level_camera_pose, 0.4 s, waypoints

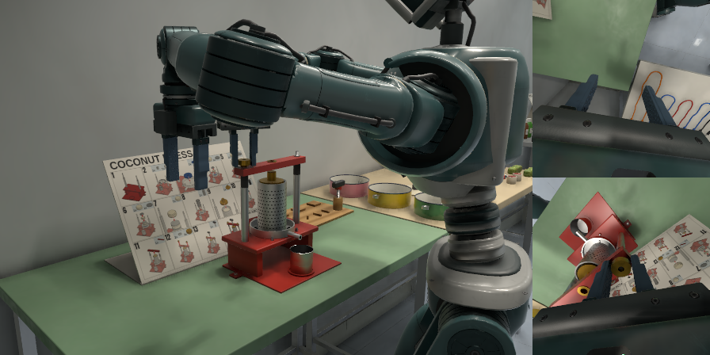R -51 213 1037, 0 100 0, -95 0 -30, 30. L -133 183 755, 0 100 0, 70 0 -71, 70. Base. Camera 485, 0 24 97, 100 0 0
R487553509500600500405500470030 L467546439500600500570500429070 B500500500

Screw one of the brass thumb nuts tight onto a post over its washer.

R487553509500600500402500479018
